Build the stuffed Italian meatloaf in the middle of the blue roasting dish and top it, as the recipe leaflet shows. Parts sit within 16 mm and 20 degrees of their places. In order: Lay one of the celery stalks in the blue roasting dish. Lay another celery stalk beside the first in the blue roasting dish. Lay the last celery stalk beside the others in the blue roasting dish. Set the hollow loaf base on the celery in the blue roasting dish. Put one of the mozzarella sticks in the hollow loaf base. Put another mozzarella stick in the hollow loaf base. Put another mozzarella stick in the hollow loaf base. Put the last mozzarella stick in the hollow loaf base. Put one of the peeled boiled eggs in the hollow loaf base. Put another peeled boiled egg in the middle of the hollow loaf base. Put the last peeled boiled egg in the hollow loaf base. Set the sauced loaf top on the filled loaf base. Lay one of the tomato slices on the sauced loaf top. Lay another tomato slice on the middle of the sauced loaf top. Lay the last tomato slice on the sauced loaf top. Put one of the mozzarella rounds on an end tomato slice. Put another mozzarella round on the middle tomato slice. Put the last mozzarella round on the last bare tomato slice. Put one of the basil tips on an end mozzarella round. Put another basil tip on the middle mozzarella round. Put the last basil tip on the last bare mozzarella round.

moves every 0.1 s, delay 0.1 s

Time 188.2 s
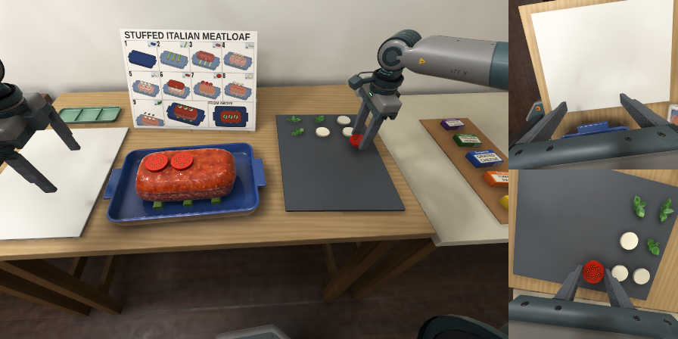C550 R583629389500600500492500600051e637549324 L384619352500600500493500600128e348543275 E491549

R500499499
hold
R501499499
R501498499
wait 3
R492490496
R482481493
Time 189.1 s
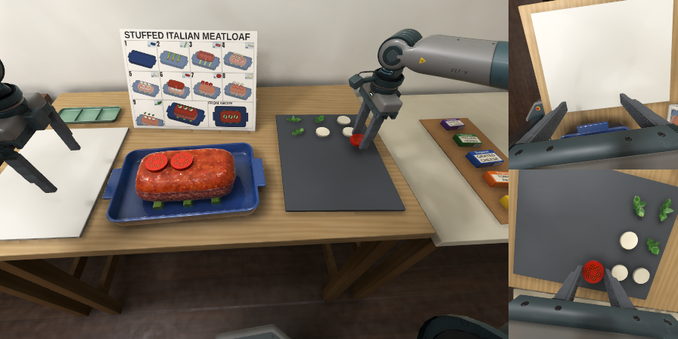C550 R583629389500600500492500600051e637549324 L384619352500600500493500600128e348543275 E491549

R465475489
R450475484
R439479480
R434483479e468487525
R433486478
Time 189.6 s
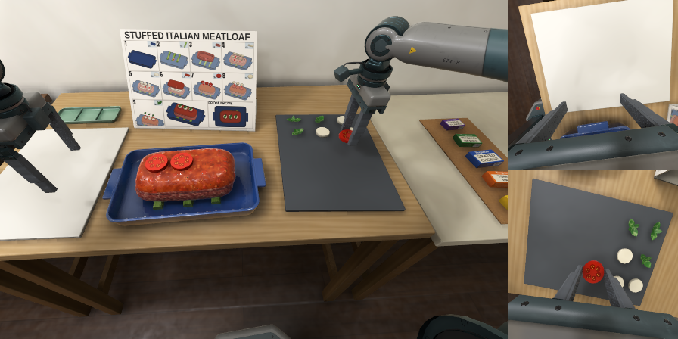C550 R570622385500600501492499600051e632546327 L384619352500600500493500600128e348543275 E491549

R433488478
R432488478
R432488478
R432489478
R432489477e450490525
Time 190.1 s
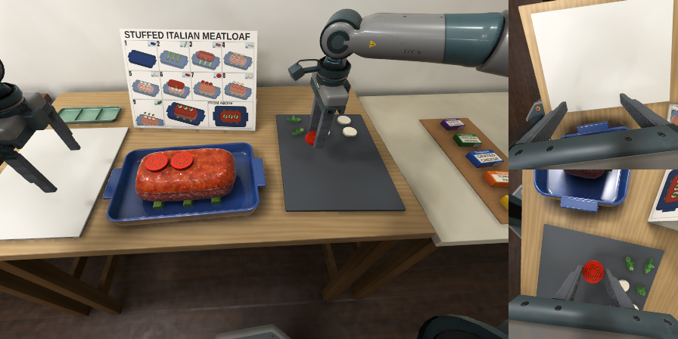C550 R543616377501600500492500600051e618541337 L384619352500600500493500600128e348542275 E491549

R432489478e448488523
R432488478
R432489477
R432489478
R432489478
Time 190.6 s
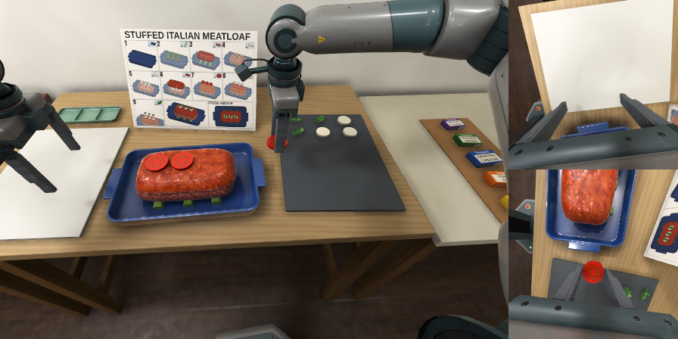C550 R516612369501600500492500600051e597537347 L384619352500600500493500600128e348542275 E491549

R432489478
R432491478e437492509
R433494478
R439503480
R448512482
